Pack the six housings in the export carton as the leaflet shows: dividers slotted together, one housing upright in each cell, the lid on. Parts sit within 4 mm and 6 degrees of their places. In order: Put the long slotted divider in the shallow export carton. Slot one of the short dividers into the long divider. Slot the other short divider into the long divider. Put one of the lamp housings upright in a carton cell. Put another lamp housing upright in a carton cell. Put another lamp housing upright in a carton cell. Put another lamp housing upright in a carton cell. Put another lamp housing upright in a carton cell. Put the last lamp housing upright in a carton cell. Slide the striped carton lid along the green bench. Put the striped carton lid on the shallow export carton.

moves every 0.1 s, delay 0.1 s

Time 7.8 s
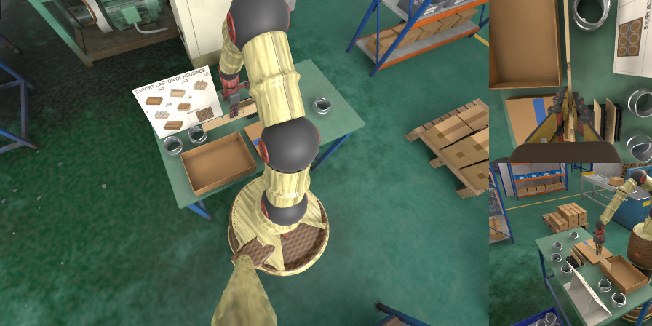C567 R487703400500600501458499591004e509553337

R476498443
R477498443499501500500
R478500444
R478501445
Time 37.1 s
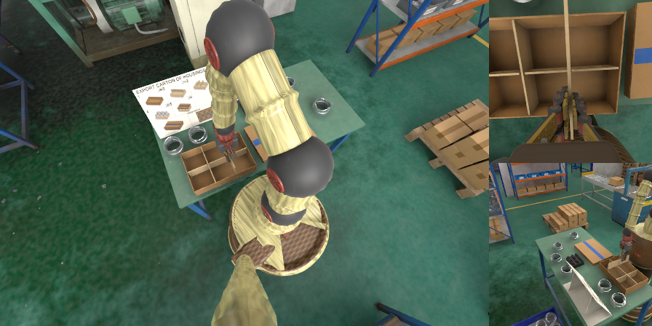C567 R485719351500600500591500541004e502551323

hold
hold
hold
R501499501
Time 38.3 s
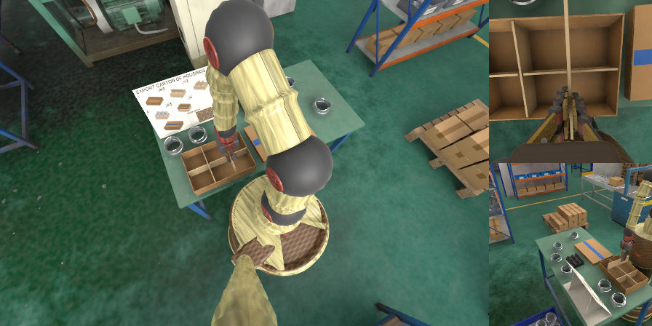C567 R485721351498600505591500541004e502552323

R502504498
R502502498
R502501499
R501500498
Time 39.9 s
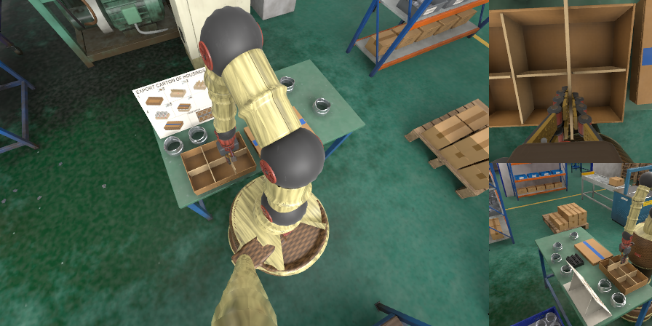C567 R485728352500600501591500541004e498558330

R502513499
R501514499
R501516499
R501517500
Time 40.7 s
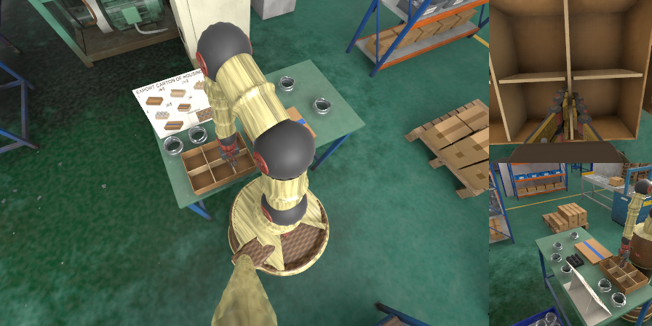C567 R485740351500600501591500541004e494568336

hold
R501499500500500500516
hold
hold
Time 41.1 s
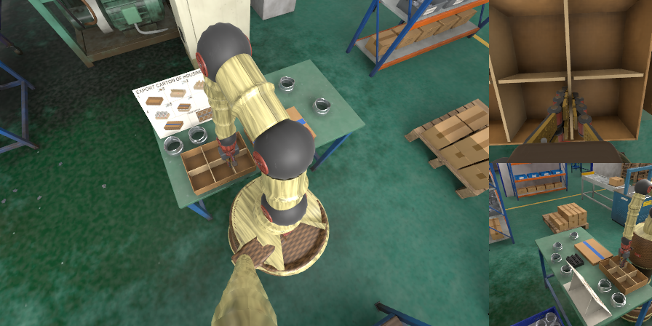C567 R485740351500600501591500541004e494568336

hold
hold
hold
R501497499
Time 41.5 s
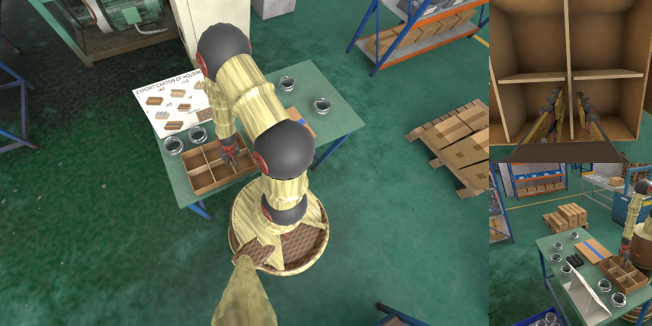C567 R485740351500600501591500541022e494568336

R501488499
R500477500
R498463504
R493457510
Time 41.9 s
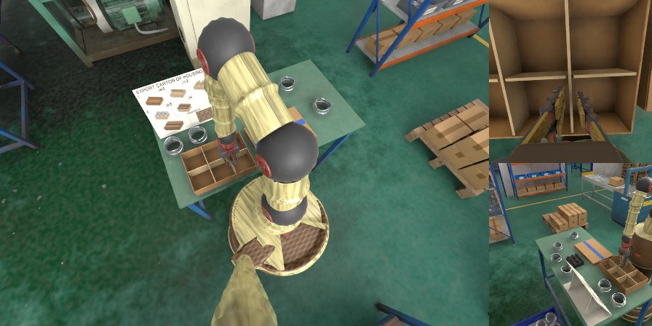C567 R485732352500600501591500541022e497561332

R483462523500498500500
R474475535499496500500
R468489544499496500500
R466496546499496500500
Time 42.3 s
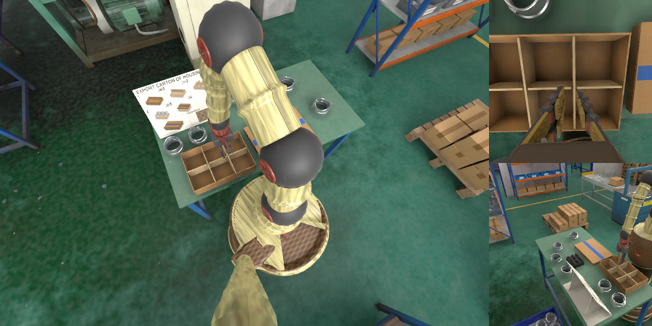C567 R475721365500600501589500545022e497556331

R466499545500496500500
R467498544501496500500
R468498543501496500500
R467498543501496501500
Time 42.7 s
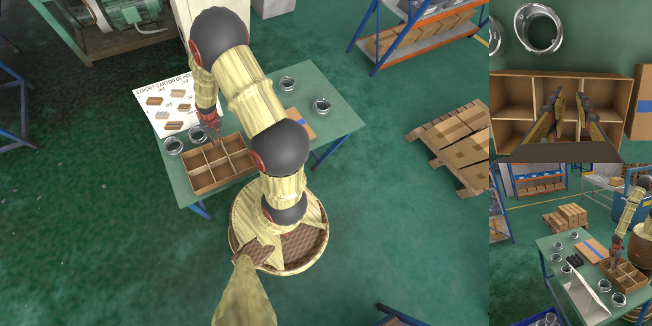C567 R462721382501600500587499550022e492562337

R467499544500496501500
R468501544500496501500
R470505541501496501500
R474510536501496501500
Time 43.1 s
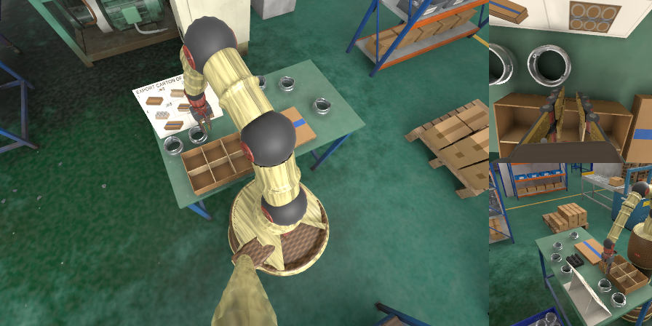C567 R449722399500600499584500554022e486571344

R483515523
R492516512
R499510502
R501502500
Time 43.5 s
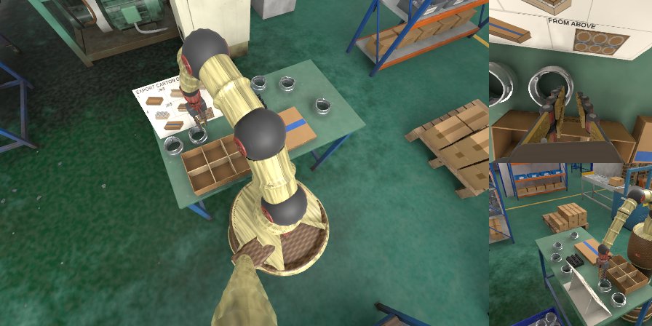C567 R444728405500600499583500556022e483579349

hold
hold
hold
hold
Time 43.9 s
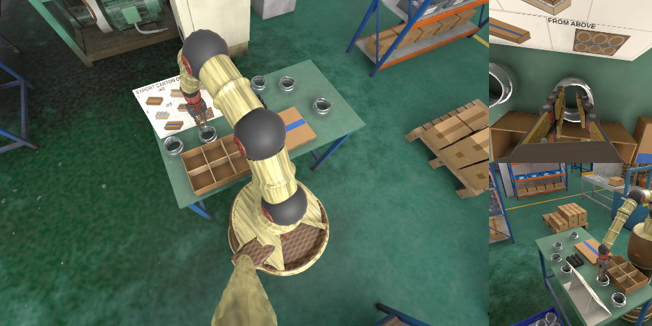C567 R444728406500600500583500556022e482579349

hold
R510498499
R520498499500501500500
R531498499500502500500
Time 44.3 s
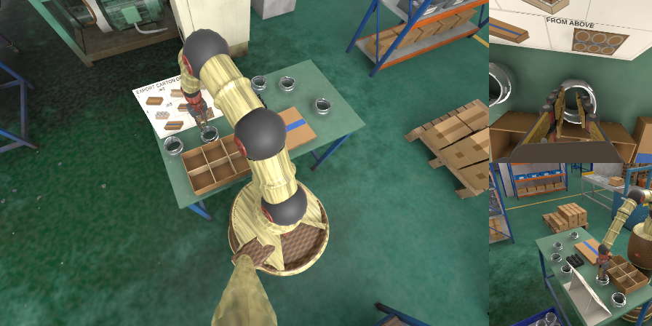C567 R448728406500600500583500556022e485578349

R536498499500502500500
R534498499500502500500
R525498499500502500500
R513499500
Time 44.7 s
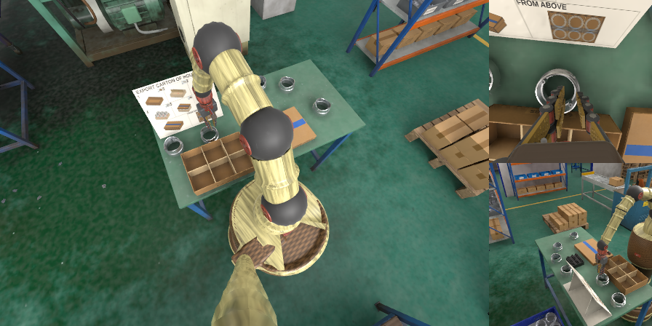C567 R459728406499600500585500553022e490575350

hold
hold
hold
hold
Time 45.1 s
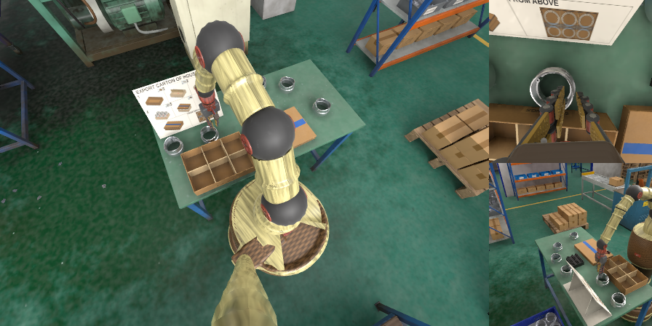C567 R461728406500600500585500553022e491575350

hold
hold
R501497498
hold
hold
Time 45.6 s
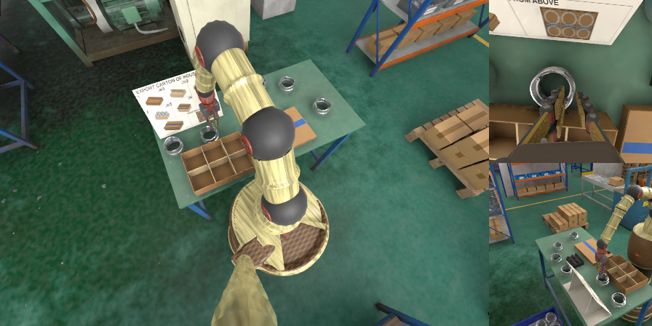C567 R461728405500600500585500553022e491575350

hold
R502506500500500500514
R503512501
R503516500
R502514500
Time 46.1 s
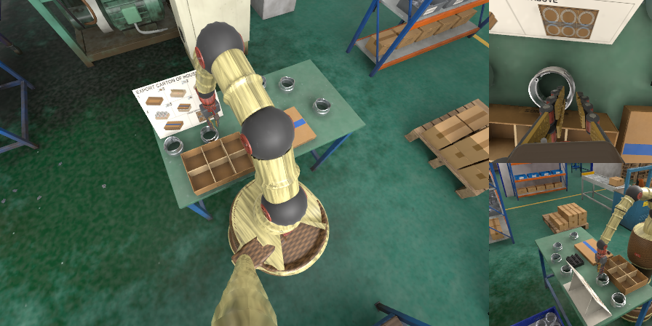C567 R461731406500600500585500553022e491578352

R501512499
R501511499
R501511499
R501510499
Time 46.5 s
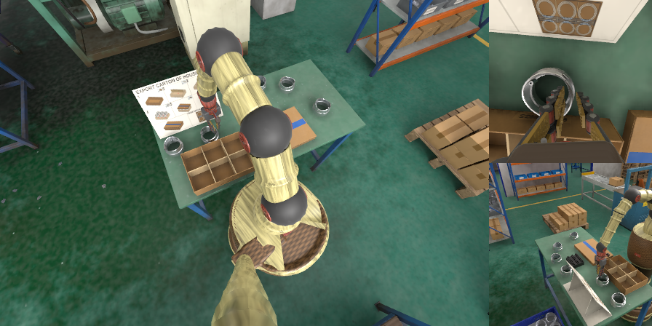C567 R461737406500600500585500553027e490582354

R500505499
hold
hold
hold
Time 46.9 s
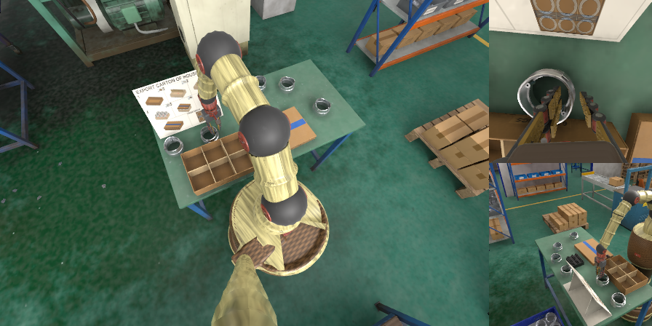C567 R461739406500600500585500553036e489583354

R501499499500499500464
hold
R501499499500500500500
hold
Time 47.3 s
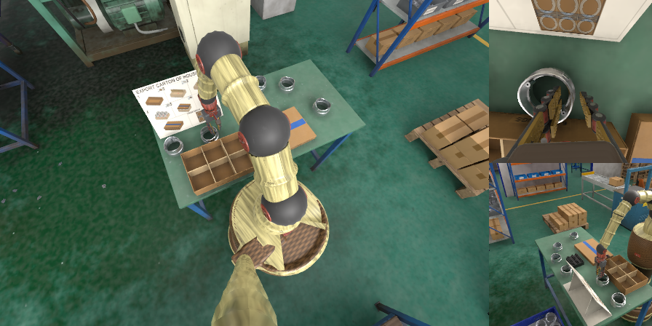C567 R461739406500600500584500554033e489583354

R501498499
hold
hold
hold
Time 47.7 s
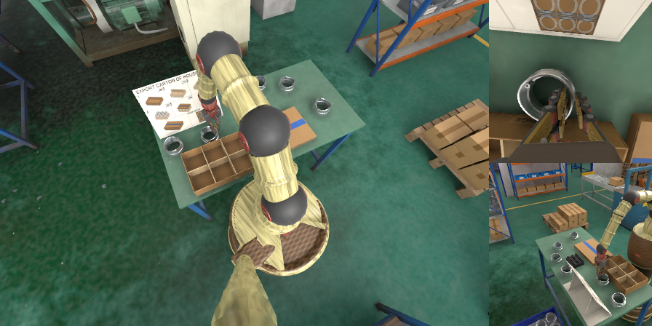C567 R461739406500600500584500553016e489583354

hold
hold
R501492500
R501481500
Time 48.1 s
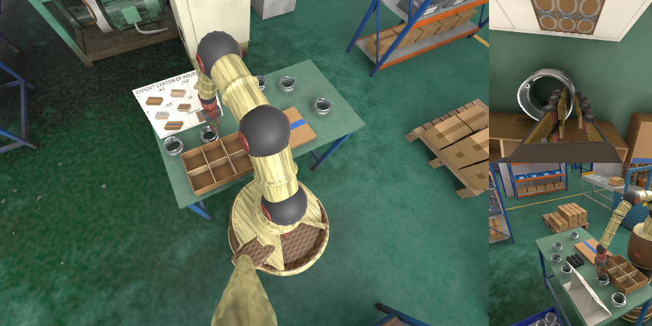C567 R461739406500600500584500554015e489583354

R500465500
R500450499
R497443495500498500500
R493444487499495499500
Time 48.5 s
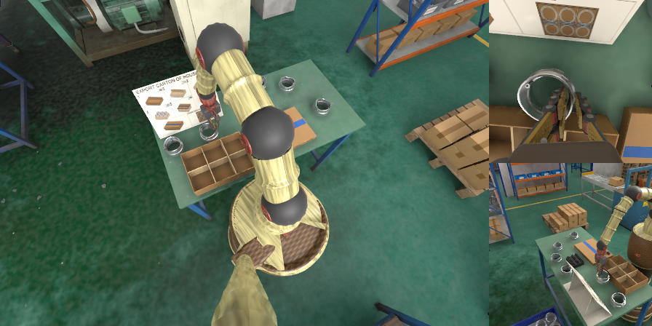C567 R461725405500600501584500554015e493571347

R487457476498489498500
R479474465497484498500
R475489457497481497500
R474496455497480497500
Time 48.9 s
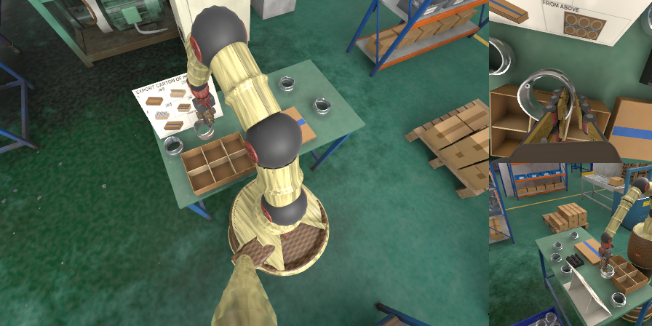C567 R455711396502600499574499567015e489562338

R475497454497479497500
R476497455497479498500
R477499456497480498500
R478505459497481498500
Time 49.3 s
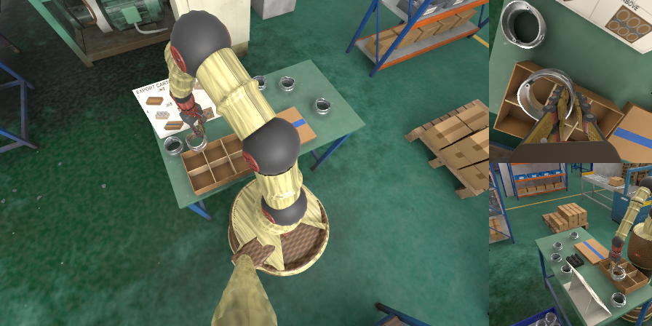C567 R445711378508600498552498585015e483560329

R482511467497485499500
R489516480498491500500
R496514491498496500500
R501507497
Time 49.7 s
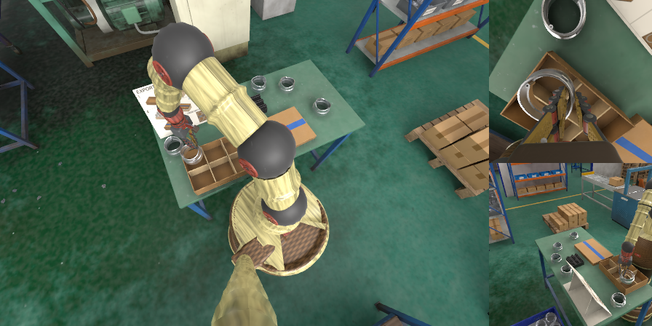C567 R438716367511599497536499593015e477564328

hold
hold
hold
R502502499500501500500
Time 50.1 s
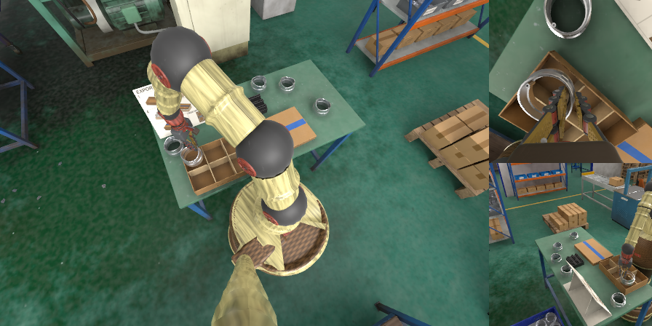C567 R438717366511599496536500593015e476564327

R502507499501502500500
R503509500
R501506500500501501500
R499503501
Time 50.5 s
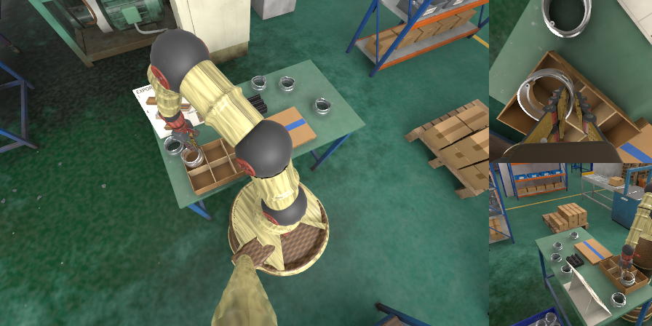C567 R439721366511599497537499593015e475566328

R498502501
R500504500501500504500
R504507499503500508500
R507511498503500509500
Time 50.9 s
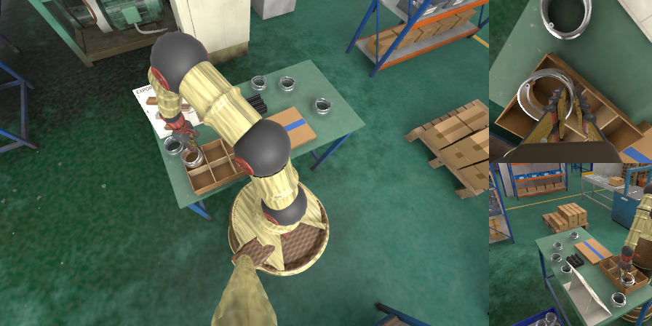C567 R438723366508600498538499593015e476567328

R507514498502500506500
R504519499501500503500
R502522500
R501523499
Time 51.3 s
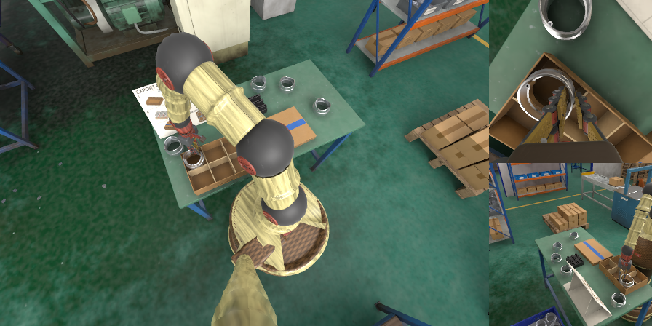C567 R439730366500600501538499593015e474571331

R501520500
R503514499
R503507499
R502502499
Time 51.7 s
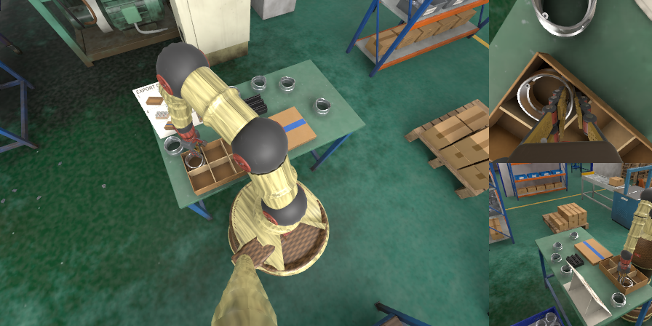C567 R439738366500600501538499593015e473575333

hold
hold
R501498500
hold
hold
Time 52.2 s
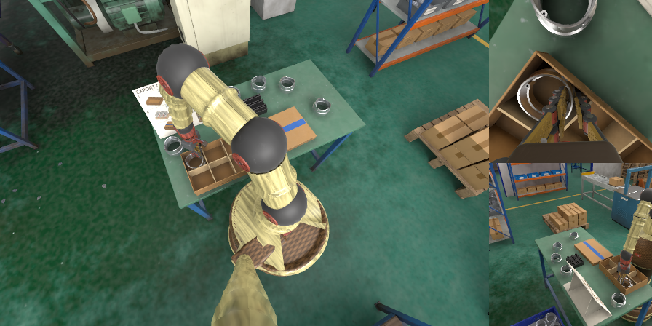C567 R439738366500600500538499593015e473576333

hold
R501499500500500500510
R501499500500500500507
hold
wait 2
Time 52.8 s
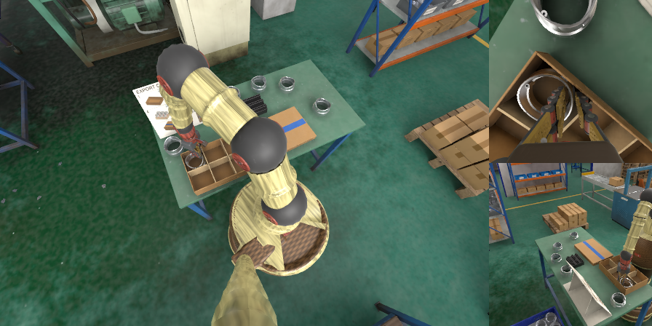C567 R439739366500600500538500593025e472576333

hold
R502495500
R502487500
R501475500
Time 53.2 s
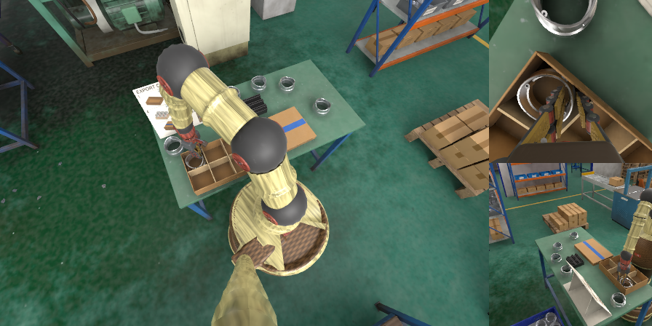C567 R439738366500600500538499593022e473575333

R498463502
R490459508
R476466518500501500500
R466479526499502500500
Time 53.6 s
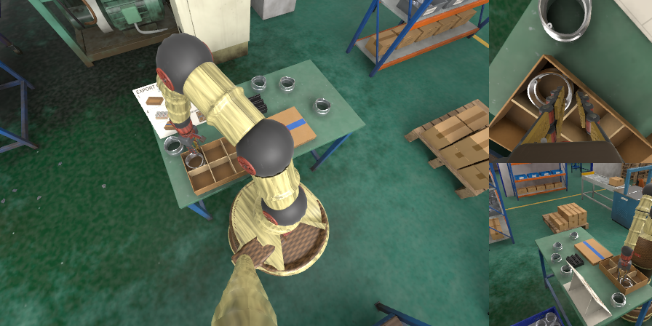C567 R436724368500600501538499593022e476567329

R459491532499503500500
R458497533
R459501532500502500500
R461503529501502501500
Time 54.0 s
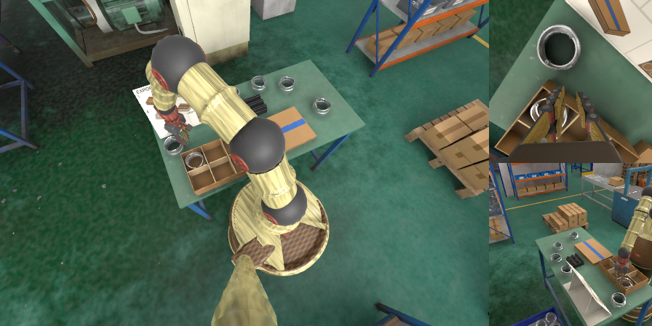C567 R420721380501600500541500591022e470574334

R465507526501502501500
R472511521
R483515513
R493515506
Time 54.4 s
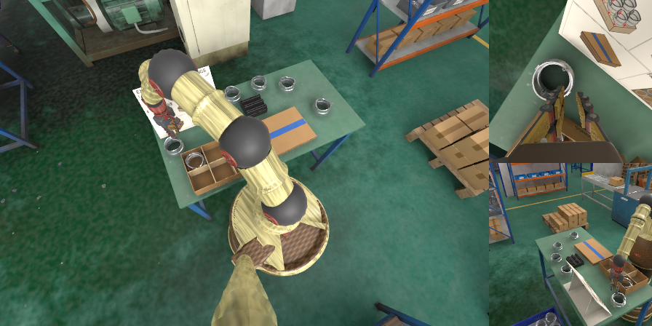C567 R407725390501600500543500590022e463585339

R500508501
R502501500
hold
R502499499500501500500
